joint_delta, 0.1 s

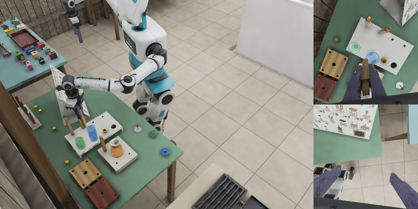R joints -18 129 27 99 127 -88 24, 410 -368 1145, 0 0 -100, 0 -100 0, 128. L joints 89 30 -70 51 77 -105 -21, 607 301 1028, -1 -1 -100, -65 -76 1, 17. Torso joints 387. Base. Camera 642 1389 2112, -31 -63 -72, -89 46 -3

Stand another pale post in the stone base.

R500500500502499501501500 L507544482469502515562483 T501 B500500500
